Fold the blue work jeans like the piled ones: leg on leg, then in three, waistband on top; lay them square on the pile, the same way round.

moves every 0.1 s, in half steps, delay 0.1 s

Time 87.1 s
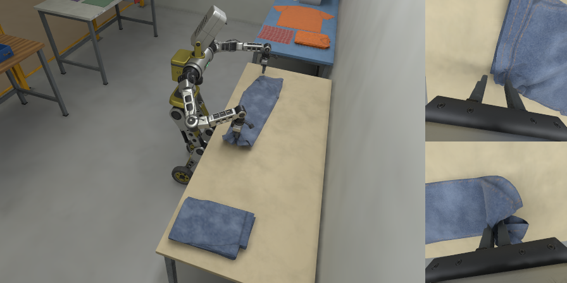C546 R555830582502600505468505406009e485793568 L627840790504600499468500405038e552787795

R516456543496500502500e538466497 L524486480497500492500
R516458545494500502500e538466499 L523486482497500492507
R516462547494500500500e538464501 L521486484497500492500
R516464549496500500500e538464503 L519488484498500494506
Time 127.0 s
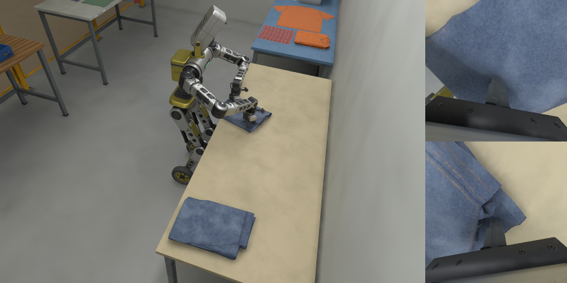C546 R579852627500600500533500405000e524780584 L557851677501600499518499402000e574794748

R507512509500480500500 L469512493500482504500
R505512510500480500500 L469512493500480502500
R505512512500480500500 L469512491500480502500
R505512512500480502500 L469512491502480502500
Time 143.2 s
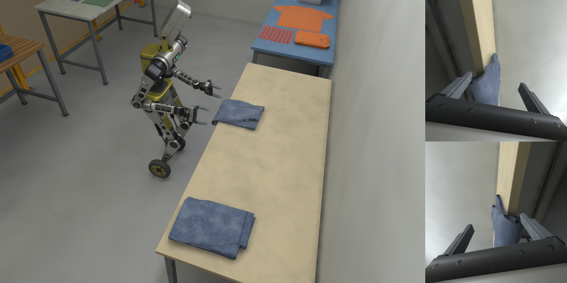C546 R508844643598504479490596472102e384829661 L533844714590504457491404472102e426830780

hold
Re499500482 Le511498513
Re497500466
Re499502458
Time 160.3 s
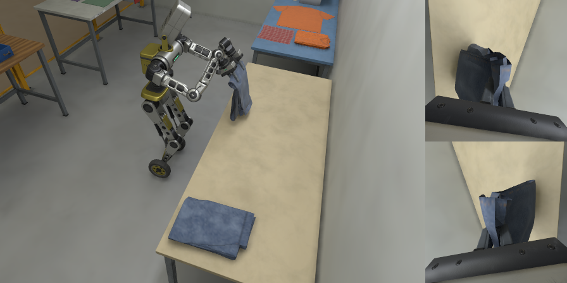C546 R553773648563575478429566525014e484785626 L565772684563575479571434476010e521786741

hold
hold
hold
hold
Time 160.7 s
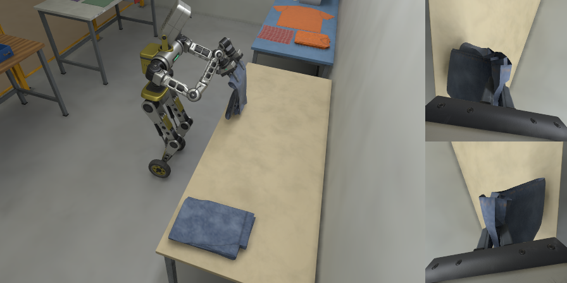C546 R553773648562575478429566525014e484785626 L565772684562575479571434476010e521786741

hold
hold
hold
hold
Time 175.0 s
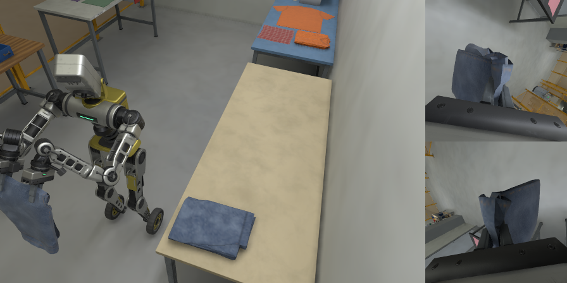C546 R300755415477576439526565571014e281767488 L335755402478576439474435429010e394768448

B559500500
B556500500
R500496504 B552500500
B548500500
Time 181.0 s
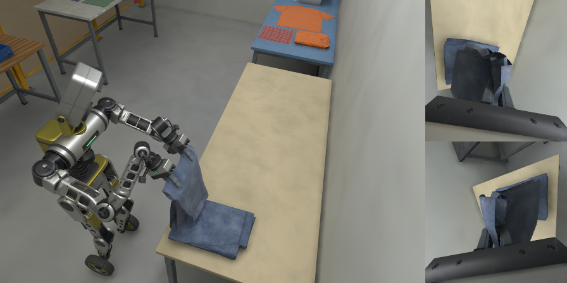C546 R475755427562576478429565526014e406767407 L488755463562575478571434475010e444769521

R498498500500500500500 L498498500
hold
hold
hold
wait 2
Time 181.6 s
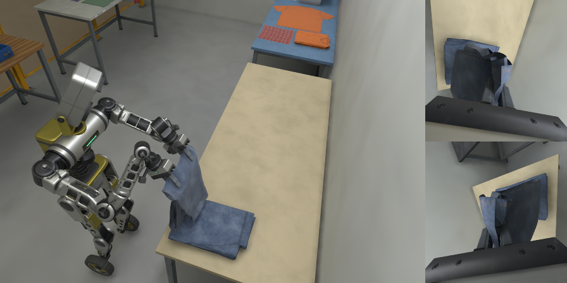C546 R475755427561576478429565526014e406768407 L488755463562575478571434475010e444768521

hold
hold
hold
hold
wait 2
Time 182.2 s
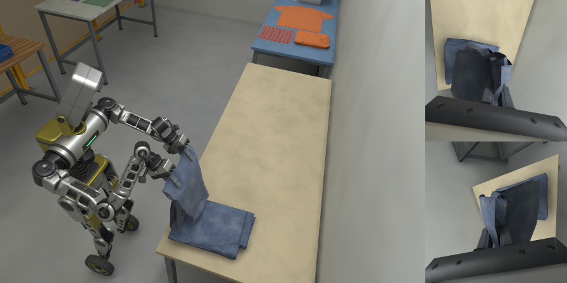C546 R475755427561576478429565526014e406768407 L488755463562575478571434475010e444769521

B504500500
B515500500
R502500500 L502500500 B530500500
B544500500
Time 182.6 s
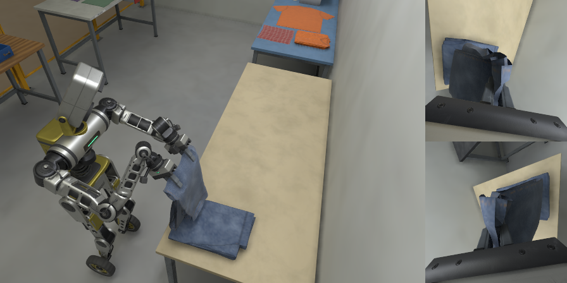C546 R478754426562575478429566526014e408768406 L491754462562575478571434475010e447768520

B553500500
B558500500
B559500500
B555500500
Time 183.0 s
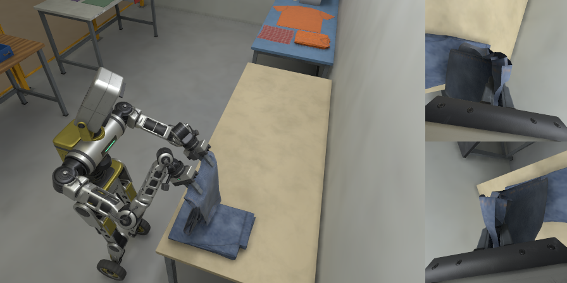C546 R501755418561576478429565526014e429768399 L513755454562575478571434475010e467769513

B547500500
B535500500
B521500500
hold
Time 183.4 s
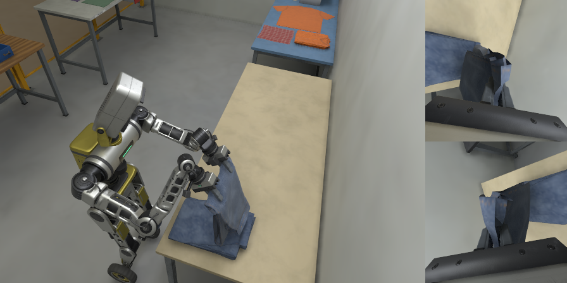C546 R519756412561576478429565526014e448768392 L532755448562576478571435475010e487769506

hold
R494496502 L494496502 B500500500
R498498500500500500500
L504502500
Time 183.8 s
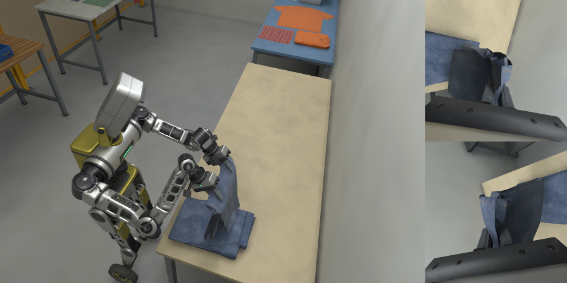C546 R519755412562576478429565526014e450768392 L532755448562575478571434475010e488769506

hold
hold
hold
hold
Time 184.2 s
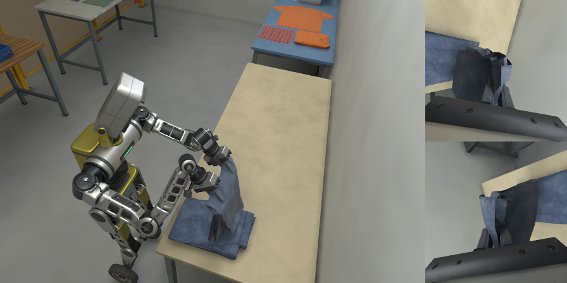C546 R519755412561576478429565527014e450768392 L532755448562575478571434475010e489769506

R500498500
hold
hold
hold
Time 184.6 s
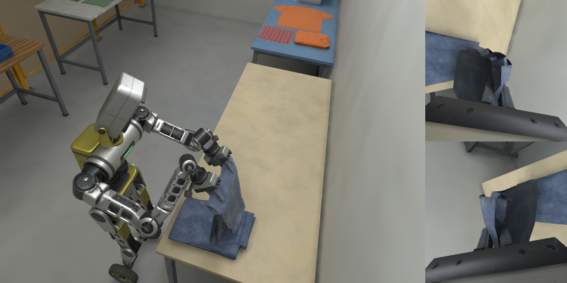C546 R520755412561576478429565527014e451768392 L532755448562575478571434475010e489769506

hold
hold
hold
hold
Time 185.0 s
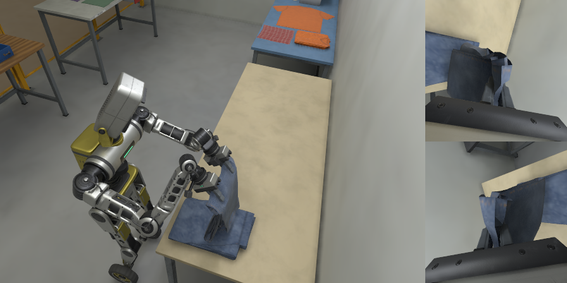C546 R520755412561576478429565527014e451768392 L532755448562575478571434475010e489769506

hold
hold
hold
hold
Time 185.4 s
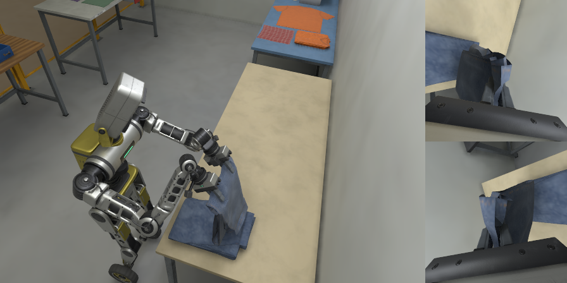C546 R520755412561576478429565527014e451768392 L532755448562575478571434475010e489769506

hold
hold
hold
hold
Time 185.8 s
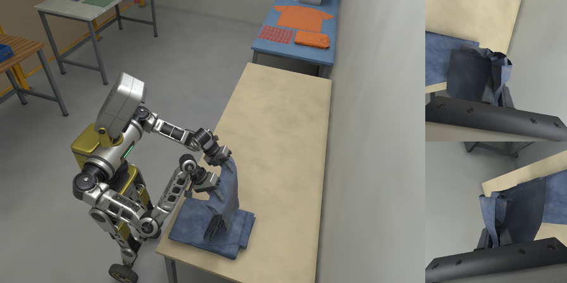C546 R520755412561576478429565527014e451768392 L532755448562575478571434475010e489769506

hold
hold
hold
hold
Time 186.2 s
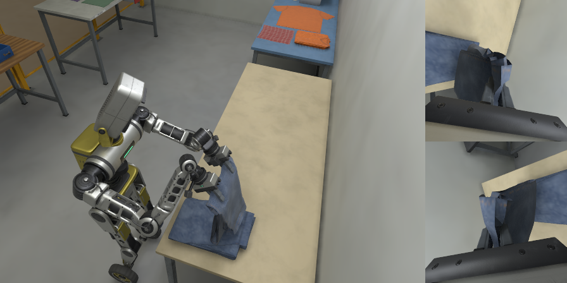C546 R520755412561576478429565527014e451768392 L532755448562575478571434475010e489769506

hold
hold
hold
hold
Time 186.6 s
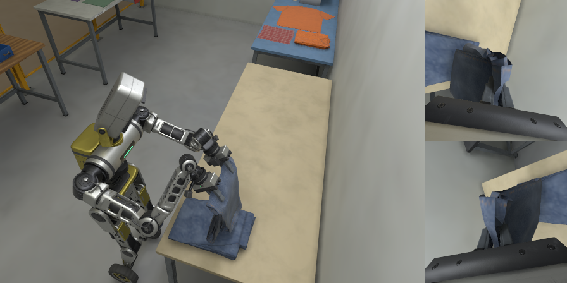C546 R520755412561576478429565527014e451768392 L532755448562575478571434475010e489769506

hold
hold
hold
hold
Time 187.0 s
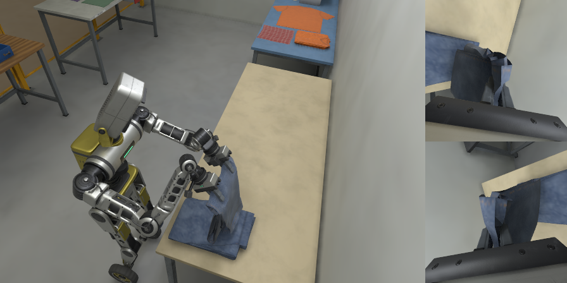C546 R520755412561576478429565527014e451768392 L532755448562575478571434475010e489769506

hold
hold
hold
hold
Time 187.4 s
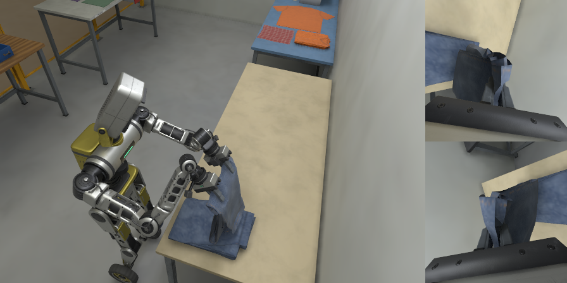C546 R520755412561576478429565527014e451768392 L532755448562575478571434475010e489769506

hold
hold
hold
hold
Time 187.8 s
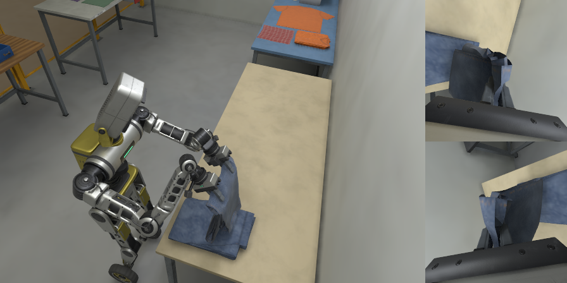C546 R520755412561576478429565527014e451768392 L532755448562575478571434475010e489769506

hold
hold
hold
hold
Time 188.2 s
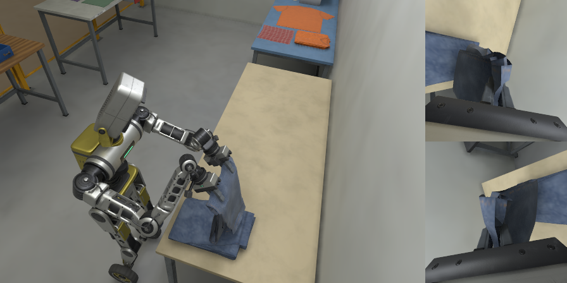C546 R520755412561576478429565527014e451768392 L532755448562575478571434475010e489769506

hold
hold
hold
hold
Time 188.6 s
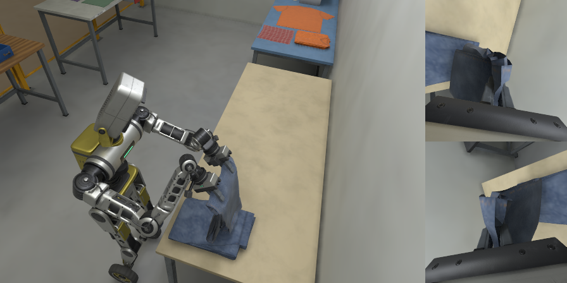C546 R520755412561576478429565527014e451768392 L532755448562575478571434475010e489769506

hold
hold
hold
hold
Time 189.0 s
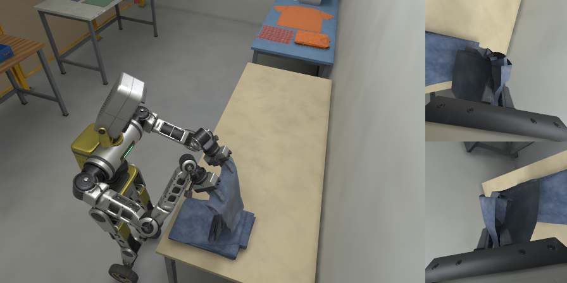C546 R520755412561576478429565527014e451768392 L532755448562575478571434475010e489769506

hold
hold
hold
hold
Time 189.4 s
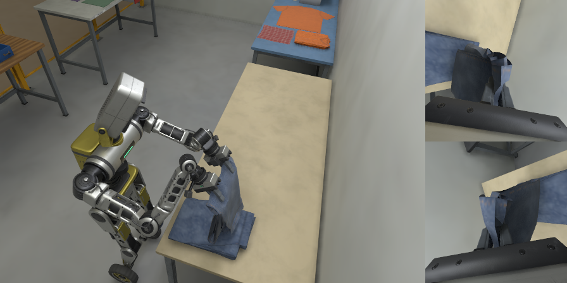C546 R520755412561576478429565527014e451768392 L532755448562575478571434475010e489769506

hold
hold
hold
hold
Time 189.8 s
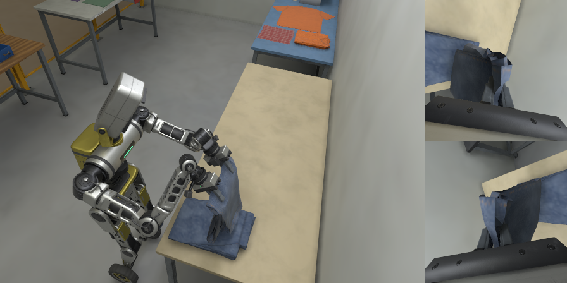C546 R520755412561576478429565527014e451768392 L532755448562575478571434475010e489769506

hold
hold
hold
hold
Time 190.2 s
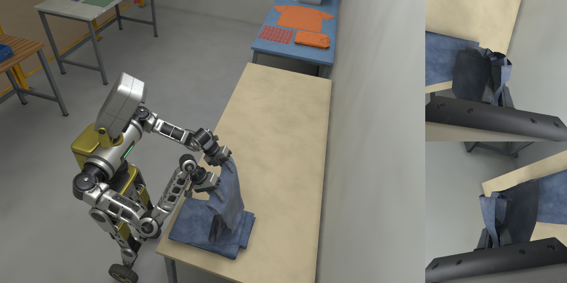C546 R520755412561576478429565527014e451768392 L532755448562575478571434475010e489769506

hold
hold
hold
hold
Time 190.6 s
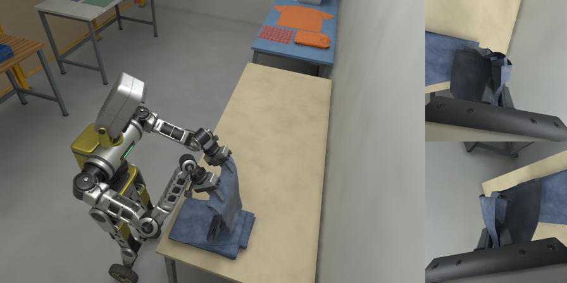C546 R520755412561576478429565527014e451768392 L532755448562575478571434475010e489769506

R504500500 L504500498
R510502497 L510502497
R519504492 L520504494
R529506490 L529506492
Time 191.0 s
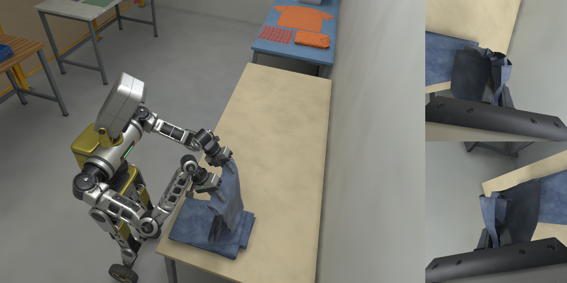C546 R521756412561576478429565527014e451767392 L533756447562576478571435475010e489769505

R539508487498498498500 L537508487
R545510486498496498500 L543510486500498498500
R549512484 L549510484
R551512484 L551512484
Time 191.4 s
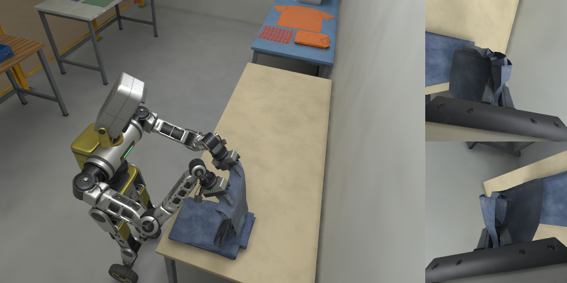C546 R530759408561576478429565526014e451766392 L543758444562576479571435475010e489767505

R553512484500496498500 L551512484498498498500
R553512484 L551512484
R551510484 L549512484
R547510484498498498500 L547510484
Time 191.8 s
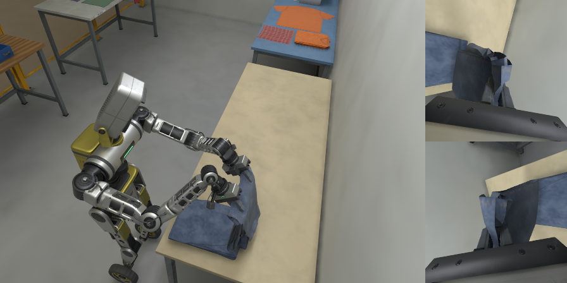C546 R542762405562576479428565525014e453763394 L554762441562575479571434476010e489764502

R541508487 L539508487498498498500
R533506489 L531506489
R524502494500498498500 L524504494
R514500495 L514500495
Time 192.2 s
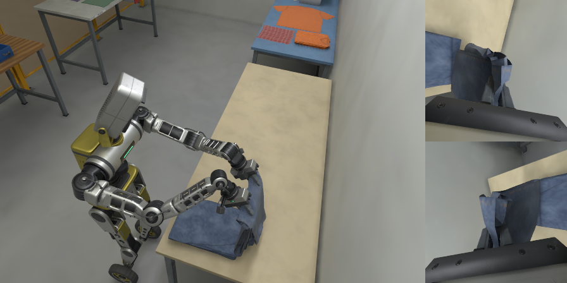C546 R551764402562576479428565524014e455758398 L562764438563575480571434476010e489759498

R506498498500498498500 L506498498
hold
hold
hold
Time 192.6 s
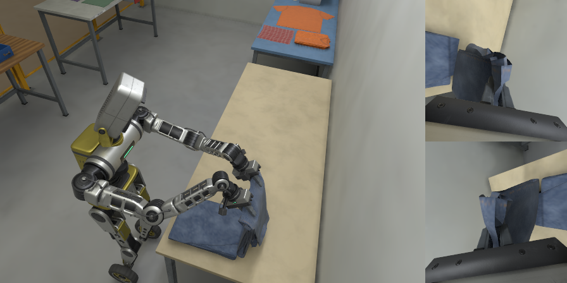C546 R552765401563575480429566524014e455757398 L564764437563575479571434477010e489758497

hold
hold
hold
hold
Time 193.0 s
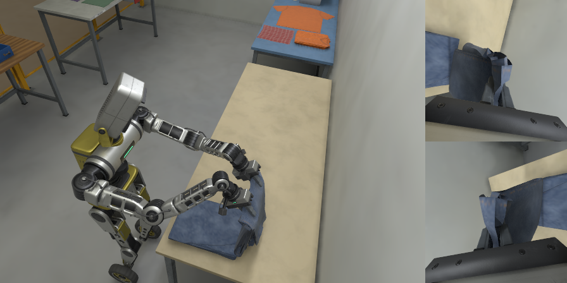C546 R552765401563575480429566524014e455757398 L564764437563575479571434477010e489758497

hold
hold
hold
hold
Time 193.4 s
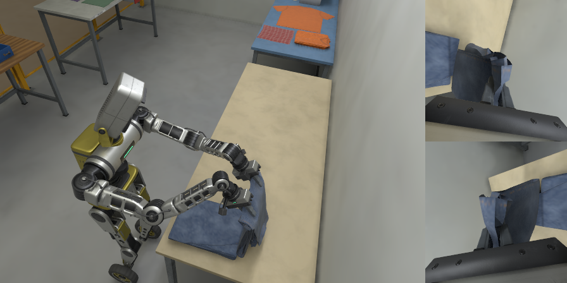C546 R552765401563575480429566524014e455757398 L564764437563575479571434477010e489758497

hold
hold
hold
hold
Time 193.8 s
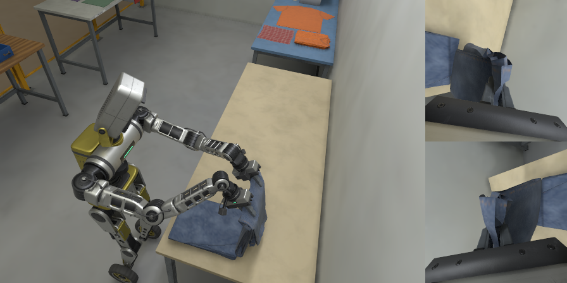C546 R552765401563575480429566524014e455757398 L564764437563575479571434477010e489758497

hold
hold
hold
hold
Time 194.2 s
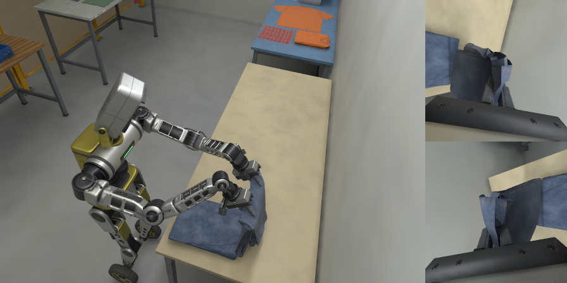C546 R552765401563575480429566524014e455757398 L564764437563575479571434477010e489758497

hold
hold
hold
hold
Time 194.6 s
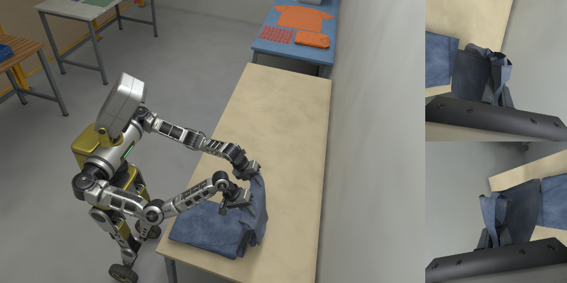C546 R552765401563575480429566524014e455757398 L564764437563575479571434477010e489758497

hold
hold
hold
hold
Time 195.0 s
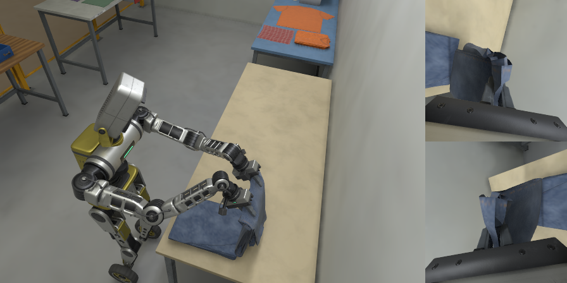C546 R552765401563575480429566524014e455757398 L564764437563575479571434477010e489758497

hold
hold
hold
hold
R494506502 L494506502
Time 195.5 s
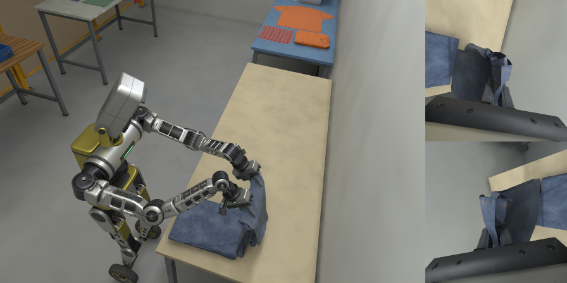C546 R552765401563575480429566524014e455757398 L564764437563575479571434477010e489758497

R489516507498498500500 L487516507500498500500
R481526510 L481526510
R475530510498498500500 L475530512
R471530512 L469530513498498500500
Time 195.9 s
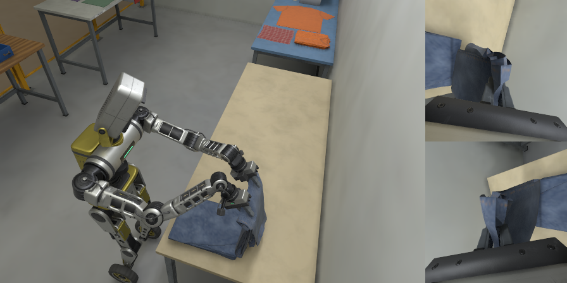C546 R550768403563575480428566523014e454761397 L561768438563575480571434477010e489762499

R467528513 L465528513
R463526511500498498500 L463524513
R459522513 L459522513
R457520512 L457520514
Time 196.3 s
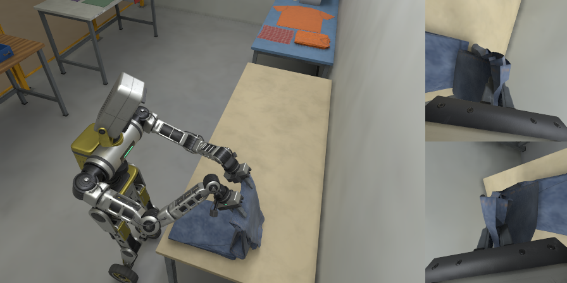C546 R543775405564574480429567522014e450771394 L554774441563575480571434478010e487772504

R457520514 L459520513
R459522513498500500500 L459520513500500498500
R459522511498500498500 L459522513
R459520511498498496500 L459522513500498498500
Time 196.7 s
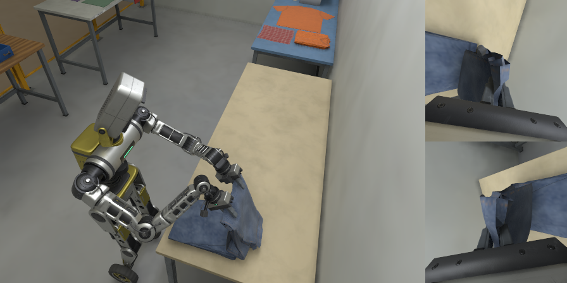C546 R534779408564574480429567522014e446778391 L545779444564574480571433478010e485779509

R459520511 L461520511498498496500
R461520511498500496500 L461520511
R461520513 L459522513500500496500
R461520513498500496500 L459522513500500496500
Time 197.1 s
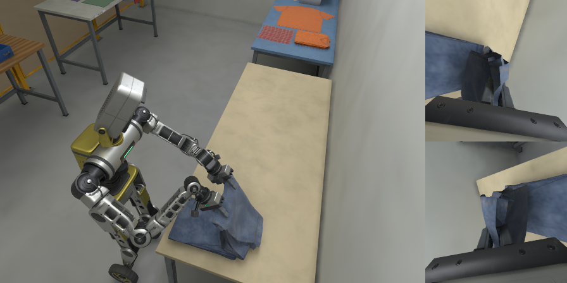C546 R525784410566572479431569521014e440786388 L537784446566573479569431479010e482786513

R461522511 L461522513498500496500
R461524511498498496500 L463524511498500496500
R463524511498498494500 L465524511498498496500
R465524511498500494500 L465524511498498494500
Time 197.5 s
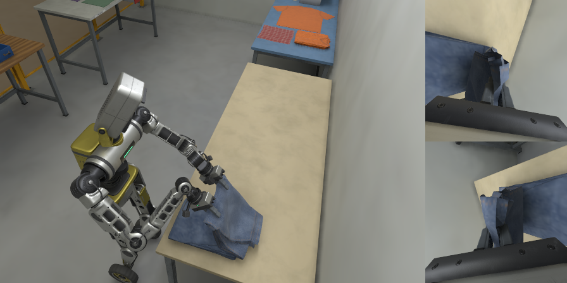C546 R517789413568570479433571521014e434792387 L528789449568570479567429479010e478793518

R465524511497500492500 L465526511497500492500
R465526511497500492500 L465528511497500492500
R465528511497500492500 L465528511497500492500
R467528509495498492500 L467530511497500492500
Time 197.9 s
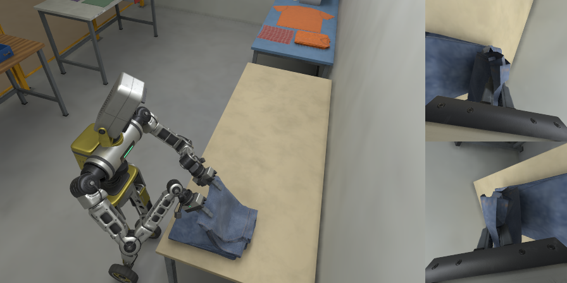C546 R510795416571566477437575520014e427797385 L521795452571567478564425480010e474798523

R467530509495498492500 L469530509497500492500
R469530509497500492500 L469530509497500492500
R471530510497500492500 L469530511497500492500
R475524508497500492500 L475526508498498494500
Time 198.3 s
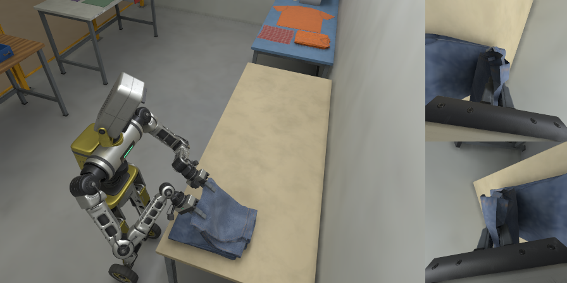C546 R503802418575562476441579518014e419802383 L514802454575562476559422482010e468803529

R480518506498500494500 L482518505498498496500
L490508503
L496502500500500498500
R500498500 L500500500
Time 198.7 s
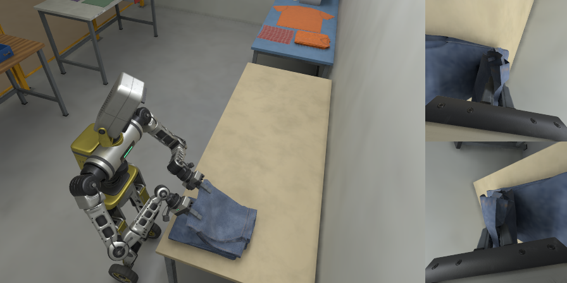C546 R499806419577559475444581517014e414805383 L510806455577559476557420483010e465806533

hold
hold
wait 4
R492504503498498496500 L494506502498500496500
R486512503498498494500 L486512505498500494500
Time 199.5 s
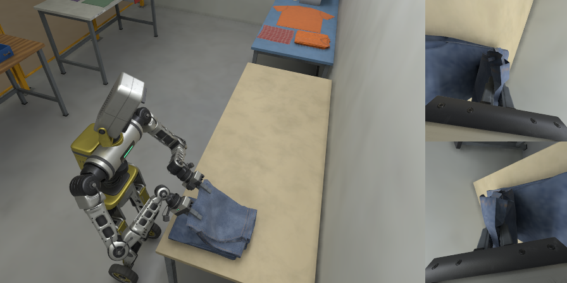C546 R499806419577559475444581517014e414804383 L510806455577559476557419483010e465806533

R478522506497500492500 L479522508497500492500
R473528508497500490500 L475526508497500490500
R471532508497500490500 L473530508497500490500
R472530506497500488500 L473530508497500490500
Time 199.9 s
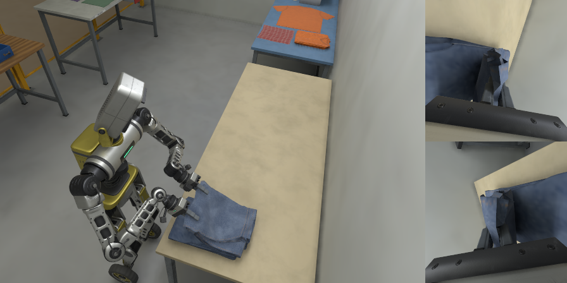C546 R496810420579555475447583516014e408807382 L507810456579556475553417484010e461808537

R472530506497500488500 L473532508497500488500
R473532508495500488500 L475532508495500488500
R475532508495500488500 L475534508495500488500
R474534506495500490500 L477534508497500488500
